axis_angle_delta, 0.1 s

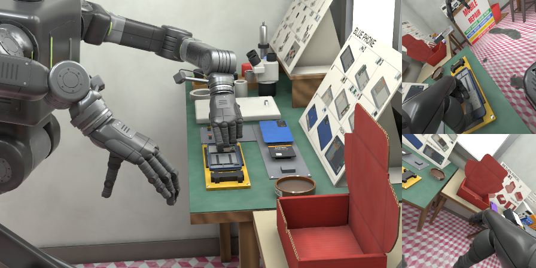R 373 -391 868, 0 0 -100, 100 0 0, 96, tips 15 -12 123, 21 106 124, 4 106 125, -13 107 122, -28 104 102. L 450 74 758, 1 -1 -100, -21 98 -1, 2, tips 17 -34 105, 18 -59 106, 6 -43 74, -10 -40 66, -21 -39 59. Base. Camera 648 -1332 1329, -16 92 -35, 99 15 -5

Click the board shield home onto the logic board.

right position: 0.1 0.0 0.0; rotation: 0.29 0.96 -0.05 0.1
left position: -0.1 0.0 -1.1; rotation: 0.75 0.65 -0.10 0.7; gripper: 1.3; thumb: 0.1 0.5 0.5; index: -0.3 -1.2 0.6; middle: 0.0 0.0 0.0; ring: 0.0 0.0 0.0; little: 0.0 0.0 0.0
base: 0.0 0.0 0.0
